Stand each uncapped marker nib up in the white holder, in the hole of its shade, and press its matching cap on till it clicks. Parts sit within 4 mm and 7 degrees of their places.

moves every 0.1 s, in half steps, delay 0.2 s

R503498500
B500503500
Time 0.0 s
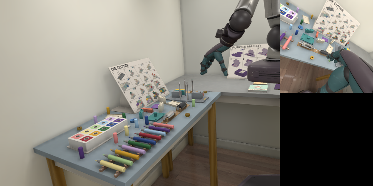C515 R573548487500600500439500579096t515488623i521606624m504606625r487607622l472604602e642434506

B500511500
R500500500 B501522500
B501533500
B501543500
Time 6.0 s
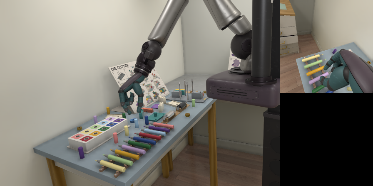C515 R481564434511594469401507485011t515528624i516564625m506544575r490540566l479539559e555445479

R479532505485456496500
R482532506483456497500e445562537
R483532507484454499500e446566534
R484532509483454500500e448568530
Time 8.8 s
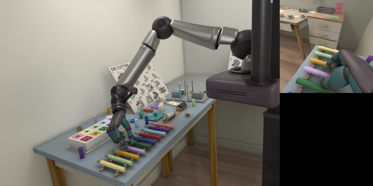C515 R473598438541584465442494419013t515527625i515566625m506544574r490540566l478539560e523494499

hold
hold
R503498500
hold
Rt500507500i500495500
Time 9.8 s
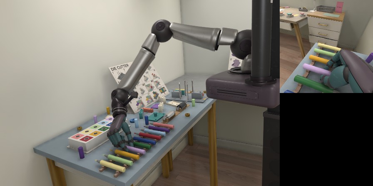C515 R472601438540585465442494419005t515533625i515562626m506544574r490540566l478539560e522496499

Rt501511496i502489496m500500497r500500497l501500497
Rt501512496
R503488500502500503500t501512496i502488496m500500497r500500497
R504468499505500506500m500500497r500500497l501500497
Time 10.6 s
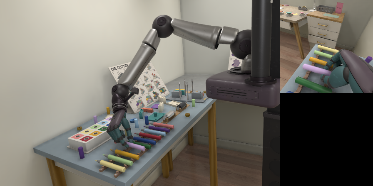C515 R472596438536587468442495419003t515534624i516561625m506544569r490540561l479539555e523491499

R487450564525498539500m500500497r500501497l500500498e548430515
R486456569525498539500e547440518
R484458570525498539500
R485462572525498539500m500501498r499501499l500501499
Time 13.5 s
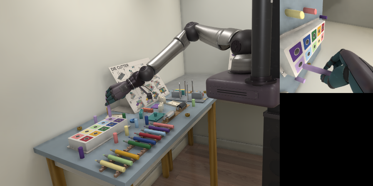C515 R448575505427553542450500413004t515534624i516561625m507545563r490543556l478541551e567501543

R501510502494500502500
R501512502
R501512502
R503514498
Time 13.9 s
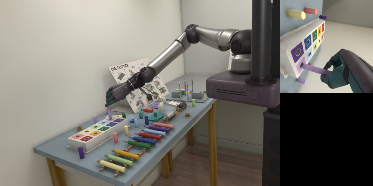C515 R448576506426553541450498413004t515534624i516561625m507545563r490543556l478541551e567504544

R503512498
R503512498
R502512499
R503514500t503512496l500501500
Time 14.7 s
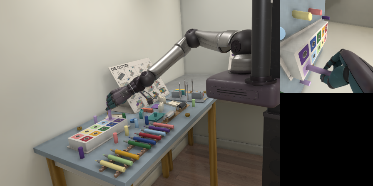C515 R448581506426554541450497413004t516534624i516561625m507545563r490543556l478542551e567509545

R502514499
R502512499
R503512500
R503512500
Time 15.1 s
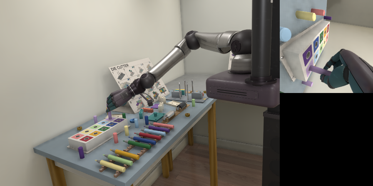C515 R448584506426554541450497413004t516534624i516560625m507545563r490543556l478542551e567512545

R503514500
R503512498
hold
hold
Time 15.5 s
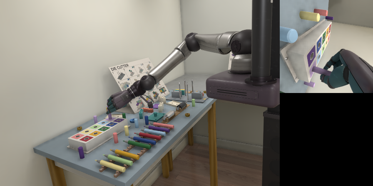C515 R448586506426554541450497413004t516534624i516560625m507545563r490543556l478542551e567514546

hold
R503496500t501511497i501489497
Rt501505499i501495499
Rt500499500i500501500
R504494499t500497500i500503500
R520490490t500496500i500504500
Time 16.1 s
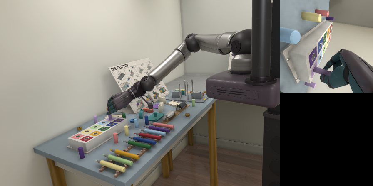C515 R448587506426554541450497413004t515534625i515561626m507545563r490543556l478542551e567515546

R538486480
R558484468494500492500i500501500m500500502r500499502l500499501e516456501
R568482461489502481500t500499500m500499507r500497503l501497503e512430496
R564486459482502471500m500498506r500498506l500499504e494402482
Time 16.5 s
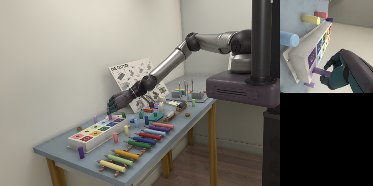C515 R450586504426554541450497413010t515530625i516564626m507545563r490543556l478542551e568514546

R555492460479502464500m500499507r500499504l501498504e481392470
R546498465476502460500m500500505r500500503l501499506e472386458
R543500467475500459500m500500505r500500502
R541500468475500459500m500500502r500500502
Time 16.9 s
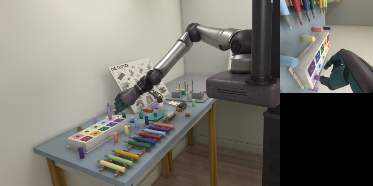C515 R461584497435567536449496414010t515529625i516565626m507543569r490540561l478540555e569500544

R541500471475502459500m500500502r500500502
R541500471475502459500r500500502
R541500471474502460500r500500502
R542500470472502458500r500500502
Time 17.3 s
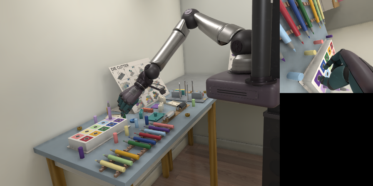C515 R468585491453585525448496415010t515529625i516565626m507543573r490540563l479539559e563483535

R542502470474502457500
R539502469475502459500
R539504469475502459500
R541504471475502459500
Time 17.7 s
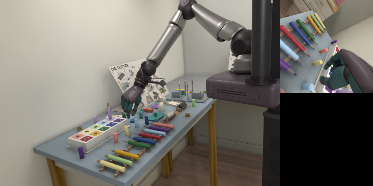C515 R476586486476596511446495416010t515529625i516565626m507543574r490540566l479539559e557473525

R541506471475502459500
R541506471475502459500
R541508468475500459500
R542508470475500459500
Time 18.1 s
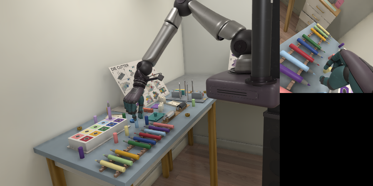C515 R483587480499600496444496417010t515529625i516565626m507543574r490540566l479539559e552470519

R539508469474500460500
R537512473475502461500e465534493
R532518477476502463500
R523528484481502470500
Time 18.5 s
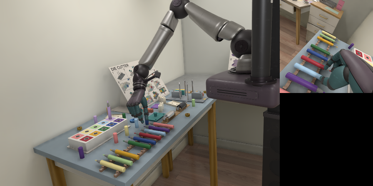C515 R491589474523595481443497418010t515529625i516565626m507543574r490540566l479539559e546473517

R513534491486500478500
R506526495493500487500
R504514499
hold
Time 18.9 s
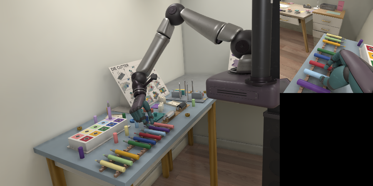C515 R495593470540586469442498419010t515529625i516565626m507543574r490540566l479539559e541480516

hold
hold
R503514500
R503528500
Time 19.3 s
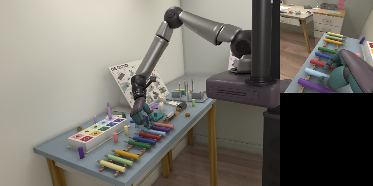C515 R495595470542585468442499419010t515529625i516565626m507543574r490540566l479539559e539482517

R503538500
R502536499
R502524499
hold
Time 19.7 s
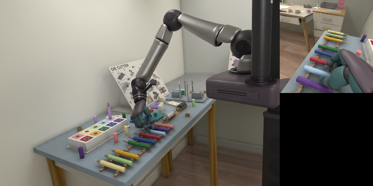C515 R495599470542585468442499419010t515529625i516565626m507543574r490540566l479539559e538485517

hold
hold
Rt500506500i500494500
hold
Ri500494500
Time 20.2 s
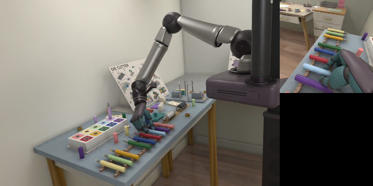C515 R495602470542585468442499419010t515529625i516565626m507543574r490540566l479539559e537488518

Rt500502499i500497499
Rt500506498i501493498m500500499r500500499
Rt501510496i502489496m500500497r500500497l500500498
R503496500t501513496i502488496l501500497
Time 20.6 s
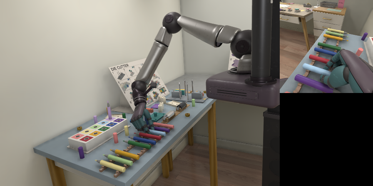C515 R495602470542585468442499419005t515533625i515561626m507543574r490540566l479539559e537488518

R504478499502500503500t501512496i502488496m500500497r500500497
R503456500506500508500m500500497r500500497l501501497
R492434503513500518500m500500497r500500497
R482426506519500526500m500500497r500500497l500500498
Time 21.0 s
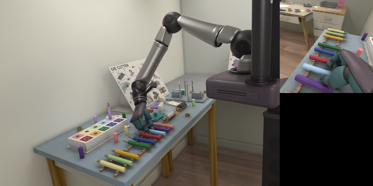C515 R495601470542585468442499419003t515533624i516560626m507543571r490540563l479539557e538487518

R469432512523500532500i502488496m500500497r500500497l500500498
R457444516526502536500
R452454519527502537500m500500497r500501497l500501498
R450458519527502537500
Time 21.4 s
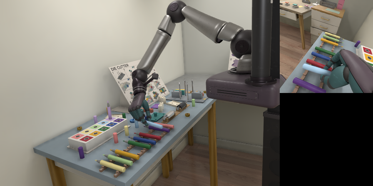C515 R492590471530592477442499419003t515534624i516560626m507544568r490540559l479539554e544475515

R450460519527500537500m500500497
R450462519527500537500m500501498r499501499l500501499
R448466520528500539500
R448468520528502539500
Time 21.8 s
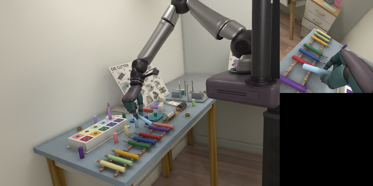C515 R482583475510599492441499419003t515534624i516560626m507544565r491541557l479540552e549466513

R450472519528502539500m500501499r500502499l500501499
R450474519527502537500
R450478519527500537500
R448482520528500539500
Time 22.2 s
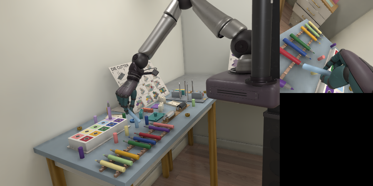C515 R472578479487599509441500419004t515534624i516560626m507545563r490542556l478541551e552462512

R450486519528500539500
R450488519528502539500
R448490520527502537500
R448492520527502537500e490554544
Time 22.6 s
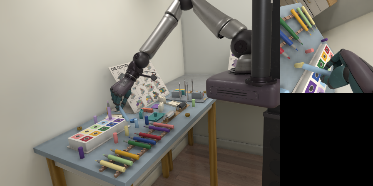C515 R462575484466591525441500419004t515534624i516560626m507546563r490543556l478542551e553464515

R448492520528502539500e489564547
R449494522528502539500e487570547
R449500525527500537500
R450506526525500534500
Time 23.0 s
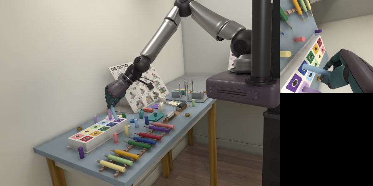C515 R452573488449576539440500420004t515534624i516560626m507546563r490543556l478542551e552472521

R457514526519500526500
R466516522514500519500
R481512514508500511500
hold
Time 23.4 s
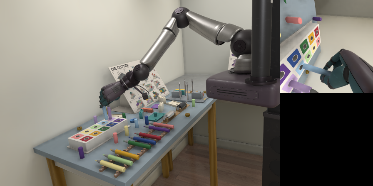C515 R443573493435558549439500420004t515534624i516560626m507546563r490543556l478542551e549484527

R498500501501500504500
hold
R503498500
R503498500500500500500
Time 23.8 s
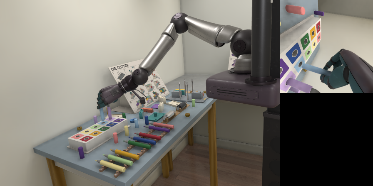C515 R440574495433553551439500420004t515534624i516560626m507546563r490543556l478542551e548489529

R504500499
R503504500498500501500
R503508500
R501512502497500502500
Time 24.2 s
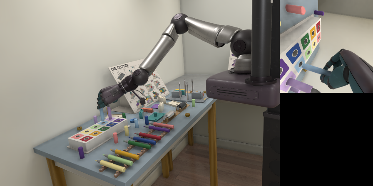C515 R440575495432553551439500421004t515534624i516560626m507546563r490543556l478542551e548489529

R502512499
R502514499
R502512499500500500500
R503512500
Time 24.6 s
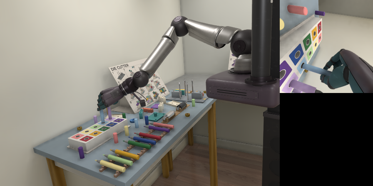C515 R440577495432553551439498421004t515534624i516560626m507546563r490543556l478542551e548492531

R503512500
R503512500
R503514500
R502512499
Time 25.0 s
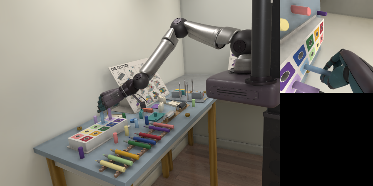C515 R440580495432553551439498421004t515534624i516560626m507546563r490543556l478542551e548494531

R503514498e499518506
R503512498e499520506
R503512500
R503512500
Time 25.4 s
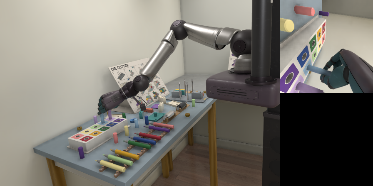C515 R440582495432553551439498421004t515534624i516560626m507546563r490543556l478542551e547497531

R503512500
R503514500
R503512500
R503512500
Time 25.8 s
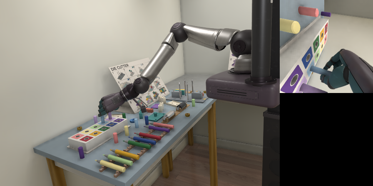C515 R440585495432553551439498421004t515534624i516560626m507546563r490543556l478542551e547500532

R502510499
hold
hold
hold
